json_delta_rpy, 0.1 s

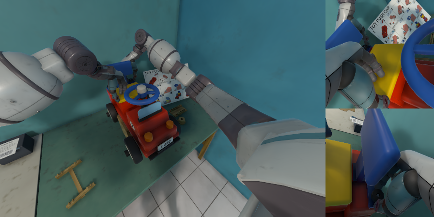R 884 -284 1081, -6 3 -100, 49 87 0, 10, tips 15 36 154, 29 78 155, 9 55 88. L 702 -149 1099, 2 -2 -100, -71 70 -2, 43, tips 21 -26 153, 34 -90 154, 9 -90 154. Base. Head -36 41. Camera 197 -50 1415, 60 -45 -66, -59 -80 0

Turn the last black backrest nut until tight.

{"right": {"grip": 0.00, "index": {"index_x": -1.5, "index_y": 0.1, "index_z": -0.1}}}
